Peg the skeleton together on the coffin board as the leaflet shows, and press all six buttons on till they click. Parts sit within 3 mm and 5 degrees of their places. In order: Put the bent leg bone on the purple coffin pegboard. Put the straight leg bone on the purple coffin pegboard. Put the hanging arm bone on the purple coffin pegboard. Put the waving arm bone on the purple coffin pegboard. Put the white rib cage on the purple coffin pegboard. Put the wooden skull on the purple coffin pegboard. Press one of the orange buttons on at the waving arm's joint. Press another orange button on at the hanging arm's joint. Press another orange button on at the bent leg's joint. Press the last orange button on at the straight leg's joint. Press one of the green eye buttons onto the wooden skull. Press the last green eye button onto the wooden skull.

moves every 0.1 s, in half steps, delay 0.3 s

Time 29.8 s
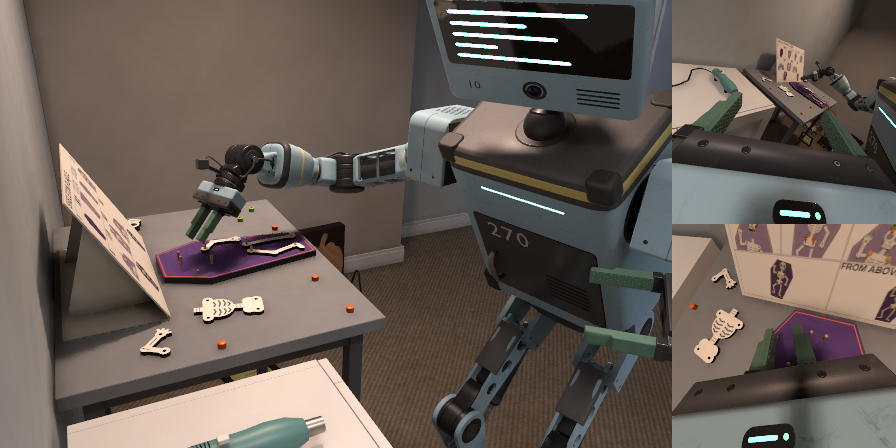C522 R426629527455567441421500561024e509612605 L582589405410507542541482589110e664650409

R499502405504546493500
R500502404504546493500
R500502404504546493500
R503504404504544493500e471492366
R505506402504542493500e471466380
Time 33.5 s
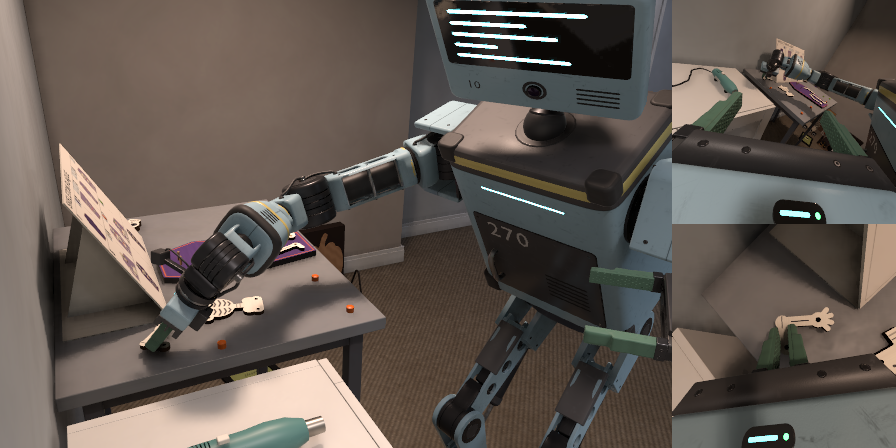C522 R424643455439579507511500599012e489601523 L582589405410507542541482589110e664650409

R527450555499440499500
R530472564500440500500
R531488565500438500500
R532496564499438499500
R531498562499440499500
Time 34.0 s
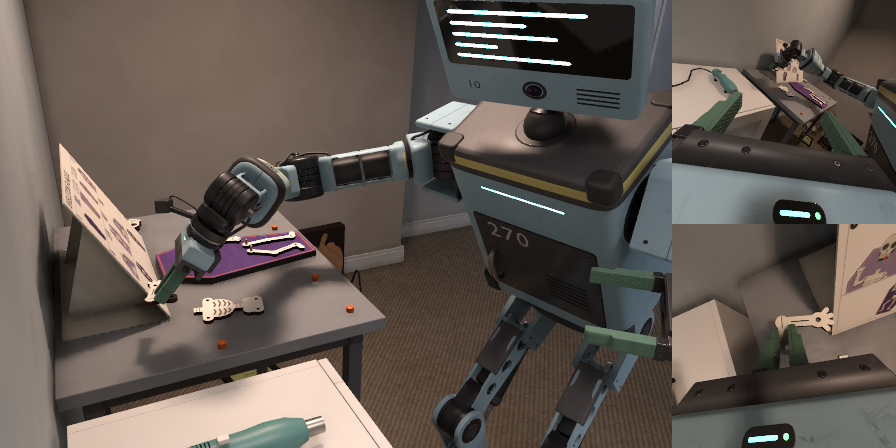C522 R428624462442579480467500594012e483596546 L582589405410506542541482589110e664650409

R531500562500440500500
R530500564500440500500
R527500564499440499500
R518500567499438499500
R513500569500438500500
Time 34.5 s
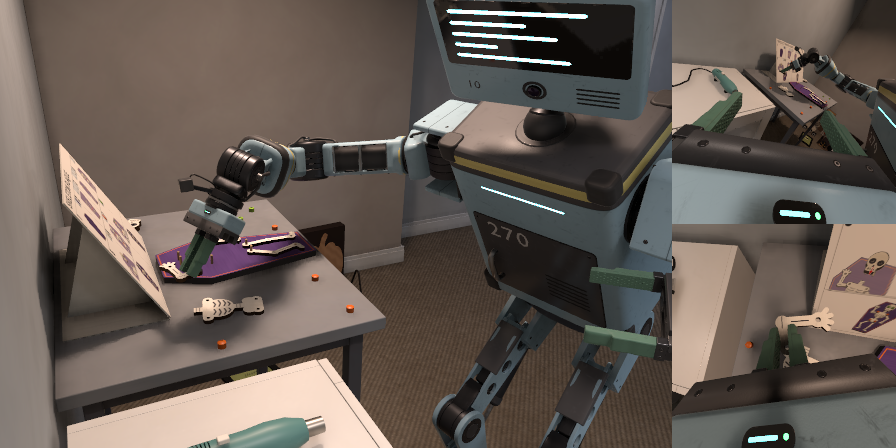C522 R437623479461579453422499562012e487595576 L582589405410507542541482589110e664650409

R503500571500440500500
R493500572500440500500
R483504573500440500500e496496493
R477512573500440500500
R481524578501440501500
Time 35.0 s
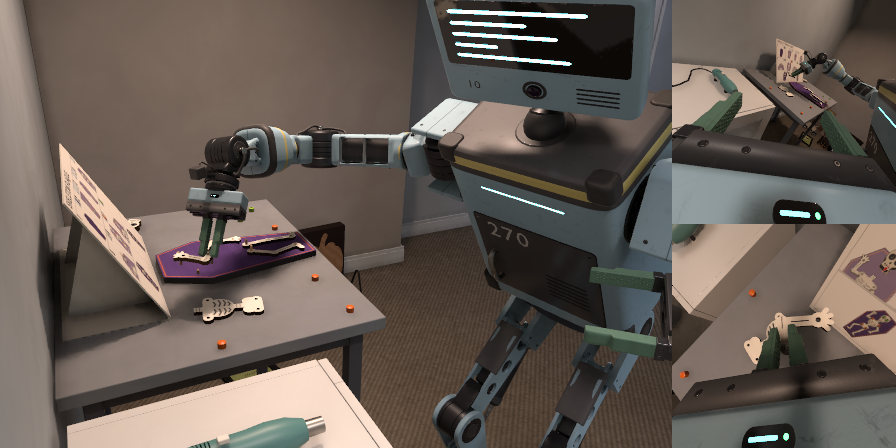C522 R441623498493579440401499510012e493592591 L582589405410507542541482589110e664650409

R490536581501442501500
R496542575501450501500
R501542564501460501500
R504538550503474503500
R504530535501484501500
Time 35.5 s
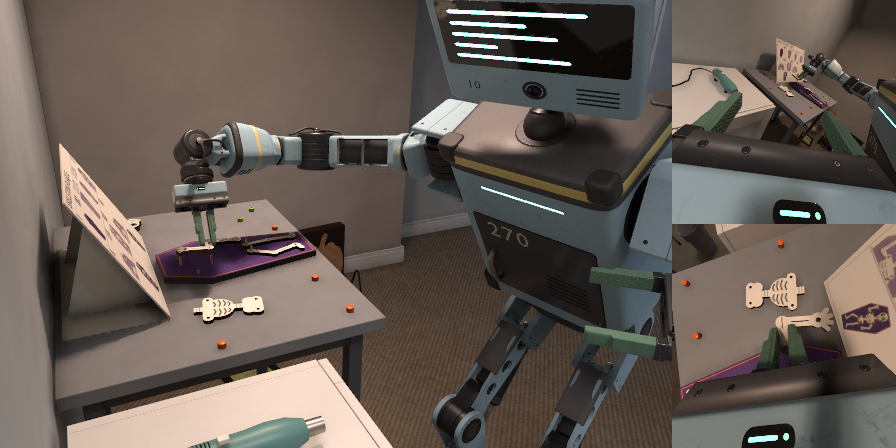C522 R437627518527579445410500456012e490593586 L582589405410507542541482590110e664650409

R501516521
hold
hold
hold
hold
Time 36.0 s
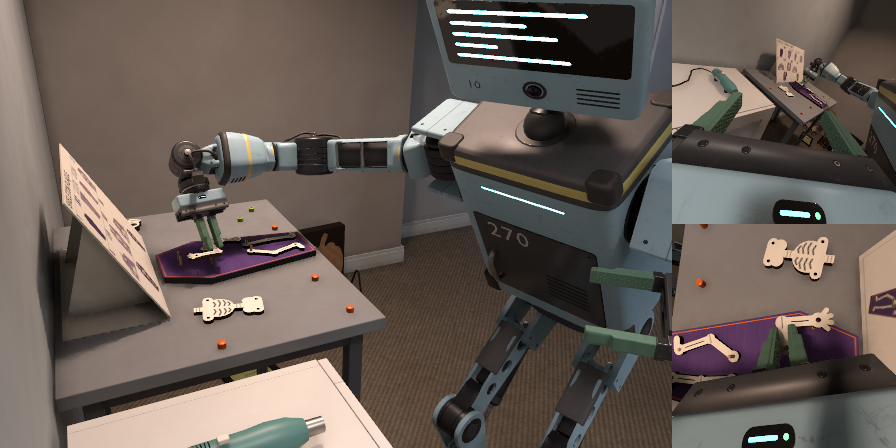C522 R437635530538579452422499437012e489594583 L582589405410507542541482590110e664650409

R500506500501498499500
R500512503
R497516503501498499500
R497516503
R500512500501500499500
R500510500501500499500
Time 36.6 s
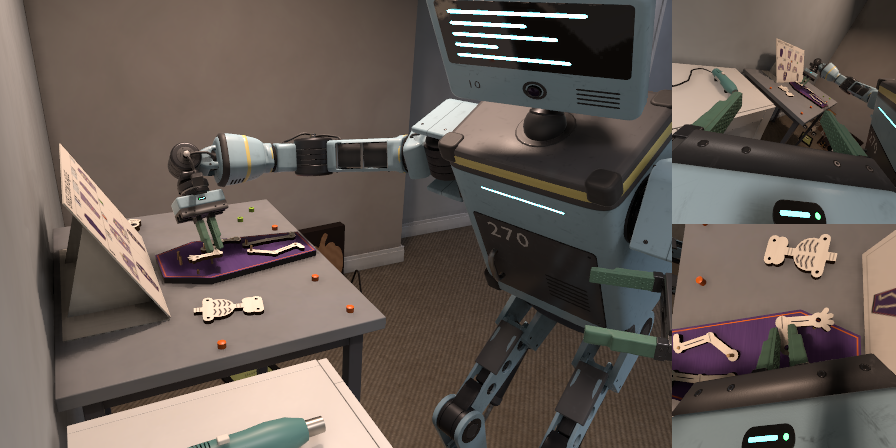C522 R437637531539579454423501436012e489595582 L582589405410507542541482589110e664650409

R500512500
R500516500
R500518500
R500516500
R500516500
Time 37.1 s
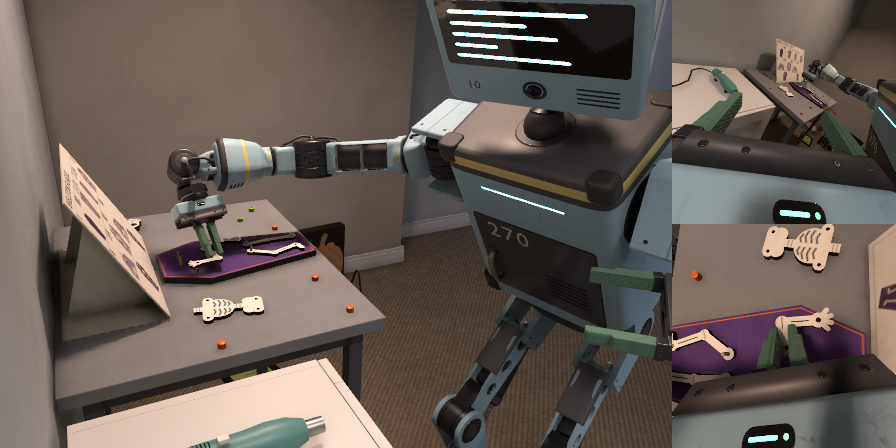C522 R437640531540579454423502436012e489596581 L582589405410507542541482589110e664650409

R500516500
R500510500
hold
hold
R500504500500500500515
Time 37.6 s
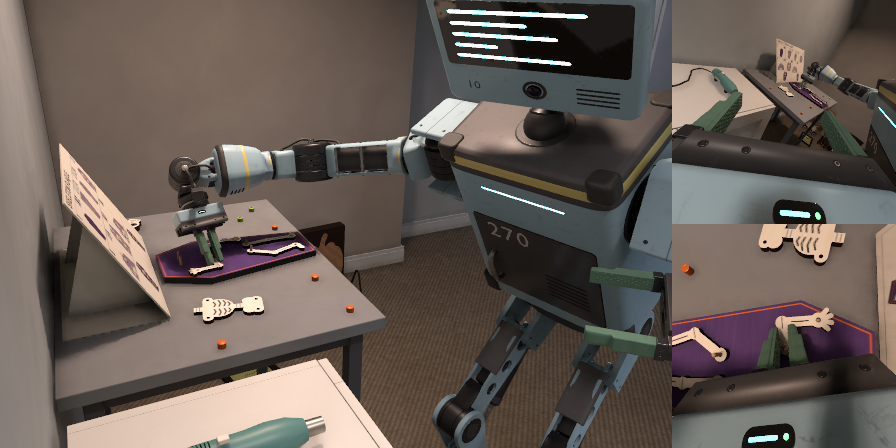C522 R437645531540579454423502436012e489598581 L582589405410507542541482589110e664650409

R500504500500500500509
hold
hold
R500488500
R500468497500502500500
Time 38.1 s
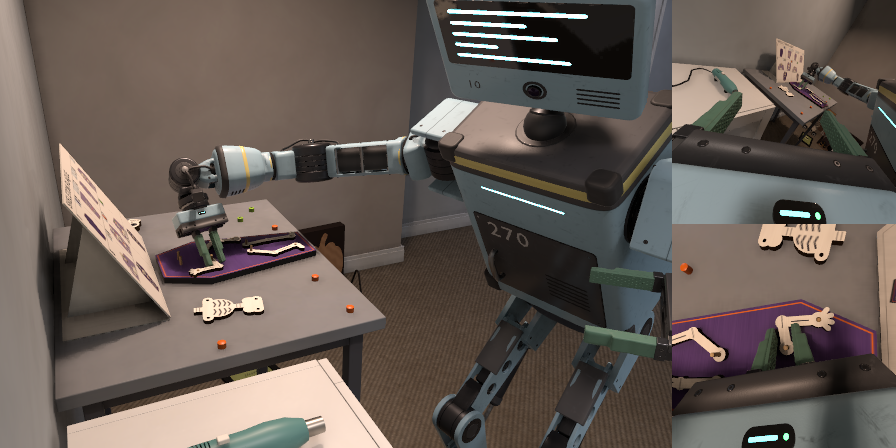C522 R437645531540579454423502436021e489598581 L582589405410507542541482589110e664650409

R501448487499514499500
R506438472497530497500
R510440456494544497500
R510450445492552497500
R510460439492556497500
R512470438492560497500
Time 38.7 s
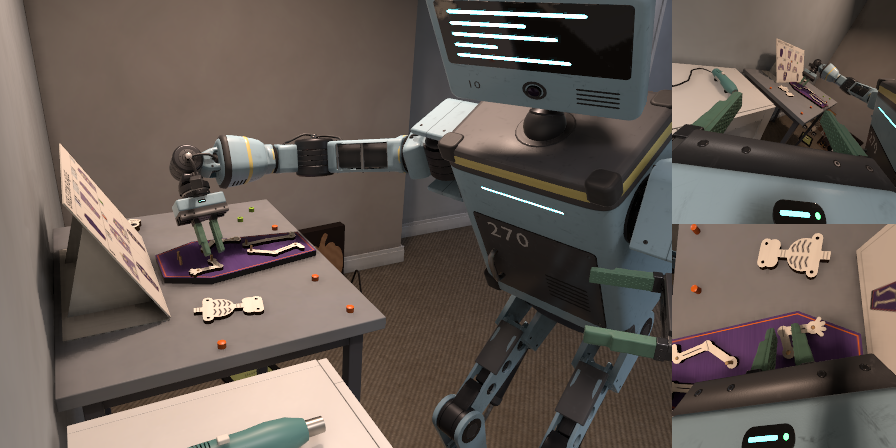C522 R438635528535579449417502445021e490595585 L582589405410507542541482589110e664650409

R510476439490560499500
R509482443492558500500
R509484446492558500500
R509486449493554501500
R510484451493550501500
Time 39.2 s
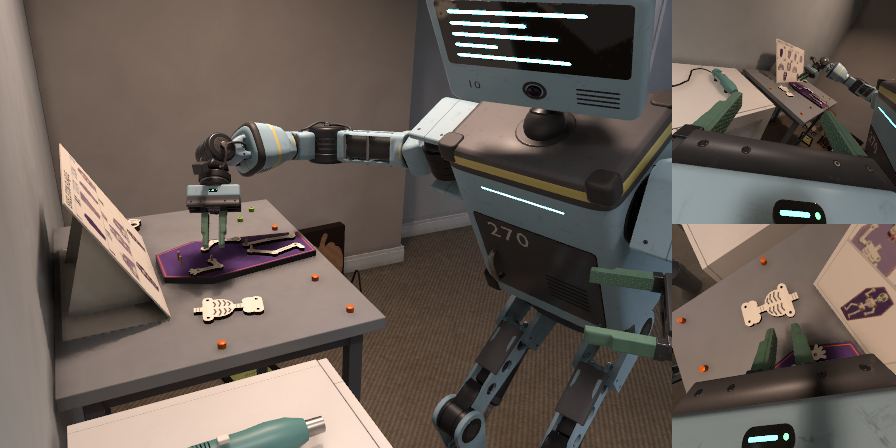C522 R441626512505575433400501494021e498590599 L582589405410507542541482589110e664650409

R511484449492550503500
R513486448494548503500e485504479
R513486445494546503500
R511482443496546504500
R513484451496536504500
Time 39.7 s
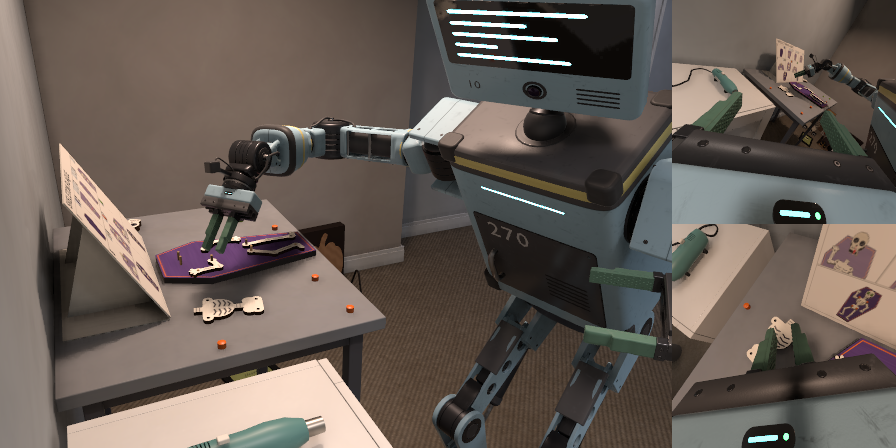C522 R443621498469570435409500542021e499589601 L582589405410507542541482589110e664650409

R511486460497524503500
R506492477
R503496492500504500500
R500500500
hold
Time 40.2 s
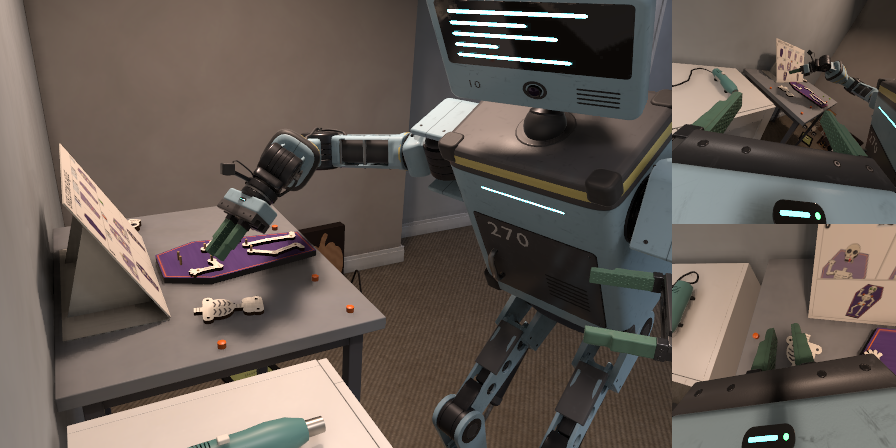C522 R447617485446565447430499571021e492593590 L582589405410507542541482589110e664650409

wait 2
R500498500 L500498500
R500486500e503502497 L500486500e521478496
R500468500e504500493 L501470501e537456492
R500454500499500501500e506492492 L501456501499500501500e537442489
R501444499e503488489 L500446500e531436483
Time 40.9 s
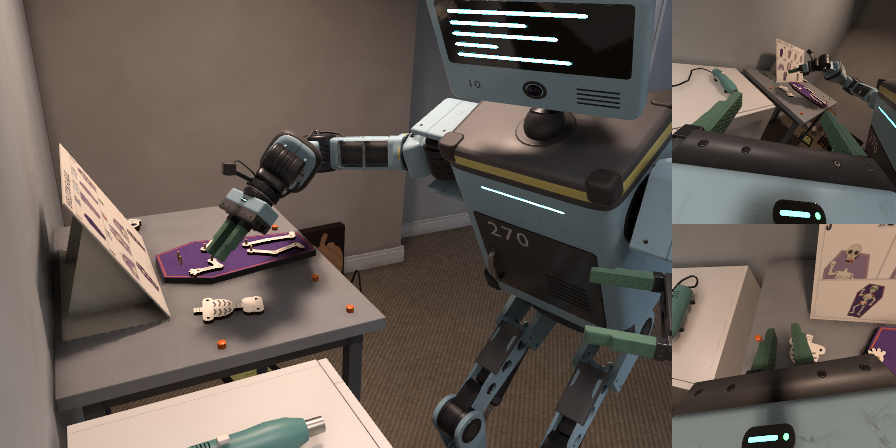C522 R447616484445565448431499572021e491594588 L582589405410507542541482589110e664650409

R500446500e503484489 L500448500e524438487
R500456500e506478492 L500456500e518446496
R500460500e506474494 L500458500e516450501
R500456500e507474493 L500456500e517446500
R500458500e509474492 L500460500e520446503
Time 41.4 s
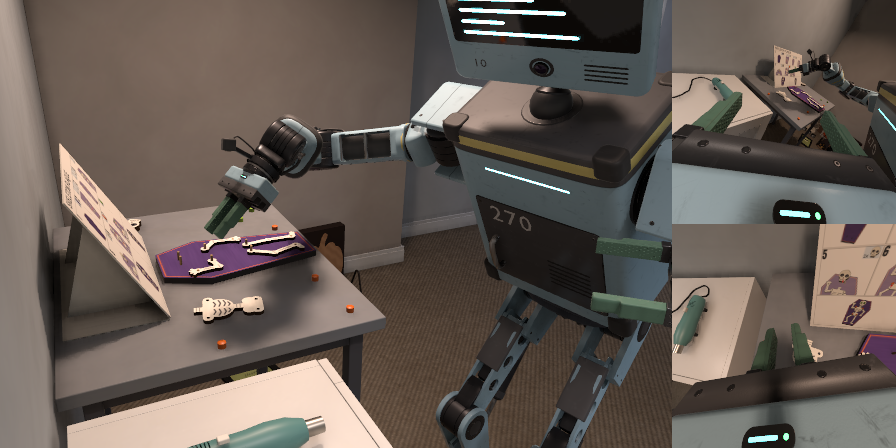C522 R447603484445564447431500572021e492592586 L582577405410506543541483590110e672635405

R500468500e510476493 L500466500e521446507
R500480500e514478494 L499476499e524450513
R499496499501498499500e510496493 L499492499501500499500e523466509
R500506500e504508493 L499502499
Re500510497
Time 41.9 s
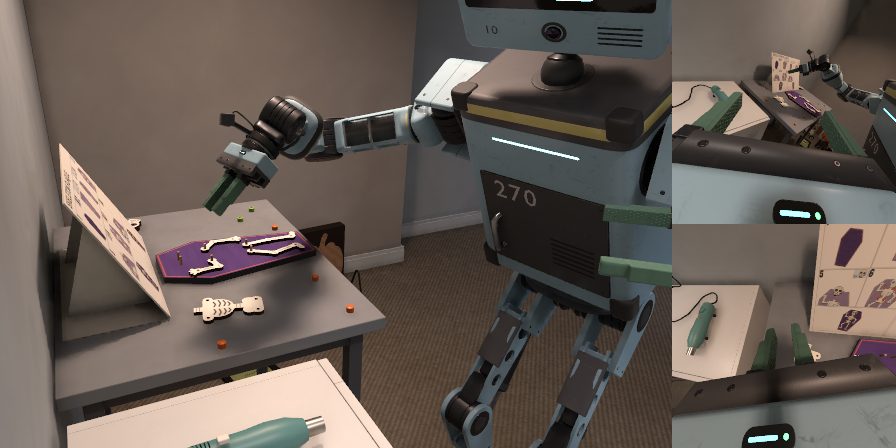C522 R447592484445565448431500572021e494584584 L582566405410506543541482589110e677621405

R500494500
hold
hold
B500498499
B500496498
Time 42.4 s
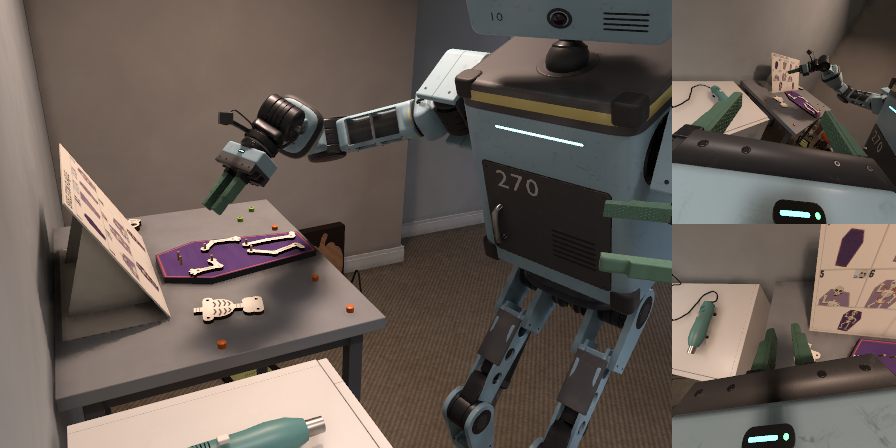C522 R447592484446565448430500572021e496585583 L582565405410506543541481589110e680617406

B500493498
B500490497
B500486496
B500483494
B500480493
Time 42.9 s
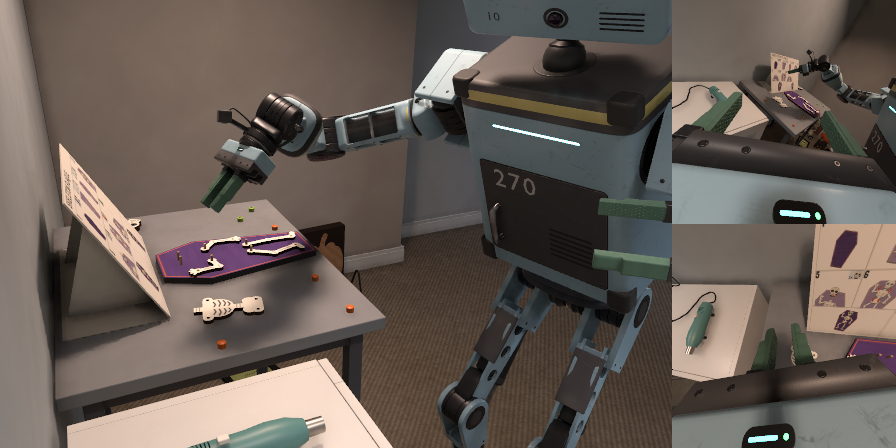C522 R446592486445565448431500572021e495585585 L580565406410506543541482589110e678617407

B500477492
L500500500 B500475492
B500473491
B500470490
B499468489
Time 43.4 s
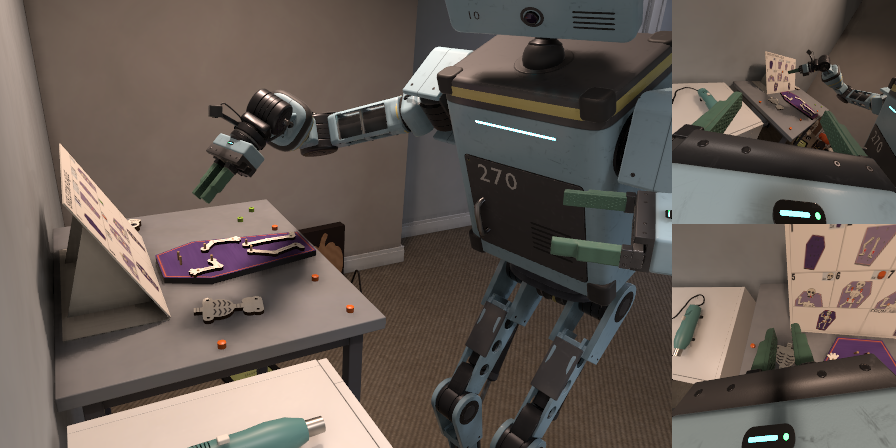C522 R439592499444565449433500574021e491585595 L571565416411506545544482588110e670617414

B499466489
B500464489
B500463488
B500462487
B500462487
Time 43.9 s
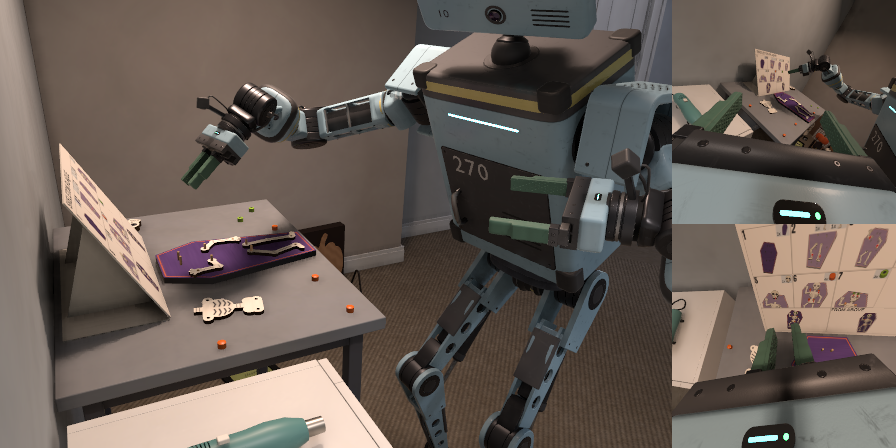C522 R428592520442565451436500577021e484585613 L557565431413506549547482586110e656617425

B499461487
B499461487
B500460487
B500461487
B500461487
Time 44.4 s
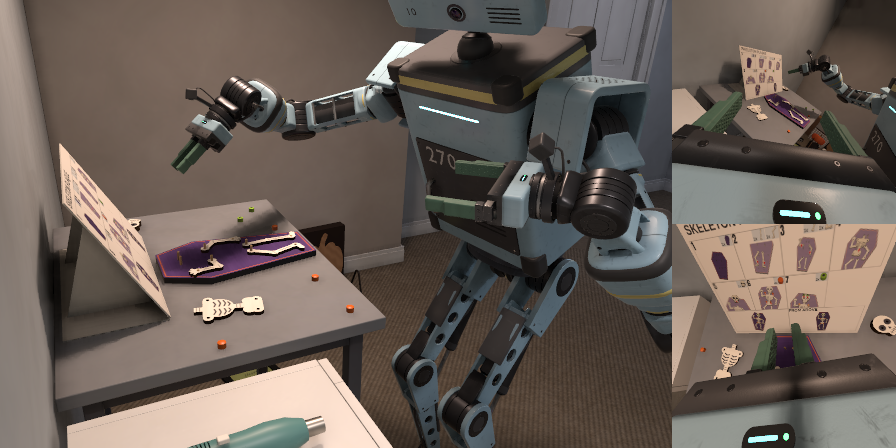C522 R415592545440565454439500580021e476585635 L540565450415506553551482584110e639617439

B500462488
B499463488
B499465488
B500466489
B500468490
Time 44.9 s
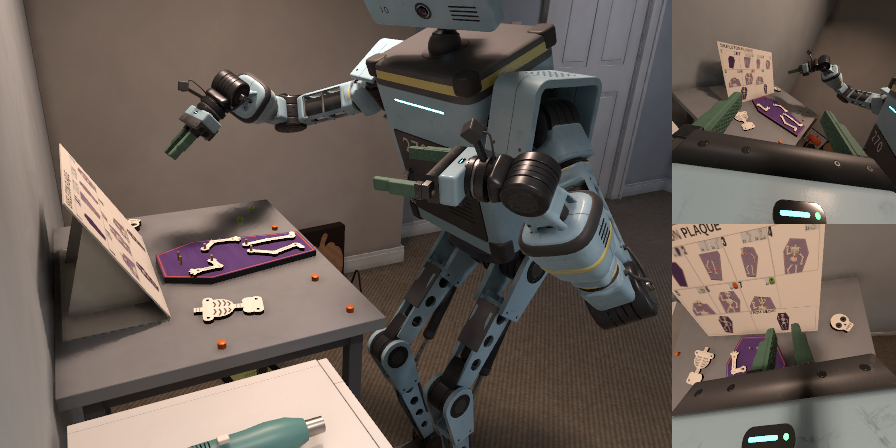C522 R404592571438565457443500582021e469585659 L524565471418506557555482581110e622617455

B500470490
B500473490
B500475491
B500477493
B500480494
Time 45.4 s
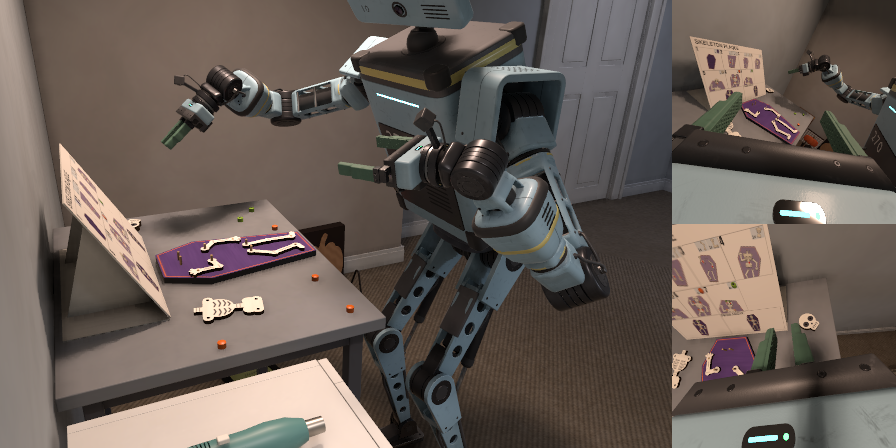C522 R396592594436565460447500585021e464585679 L511565489420506560558482579110e609617469

B500483495
B500487495
B500490496
B500493497
B500496499
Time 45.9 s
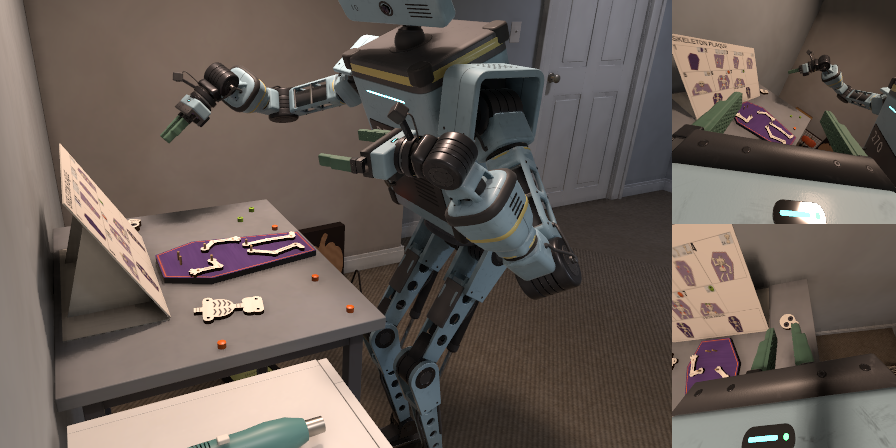C522 R391592608435565461449500586021e461585692 L504565500422506562560482578110e600617479

hold
hold
R514506477500498500528
R527516453500496500500
R540524429500490500500
